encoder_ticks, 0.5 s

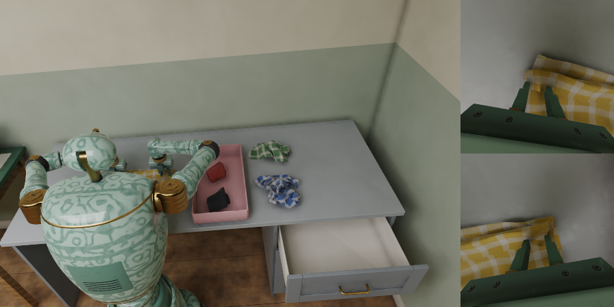R joints 95 29 -96 99 102 -94 101, 532 -108 20, 14 0 -99, -1 -100 0, 30. L joints 94 32 -96 100 102 -94 99, 531 128 20, 14 0 -99, -1 -100 0, 30. Torso joints 232. Base. Camera -678 -474 1179, 75 1 -66, -4 -100 -7
3124,2376,952,3171,3207,978,3201,30,3117,2414,961,3190,3203,975,3170,30,232,0,0,2048

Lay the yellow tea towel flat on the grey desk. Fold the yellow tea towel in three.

3124,2374,950,3174,3201,977,3207,15,3117,2414,961,3189,3205,975,3168,15,232,0,0,2048
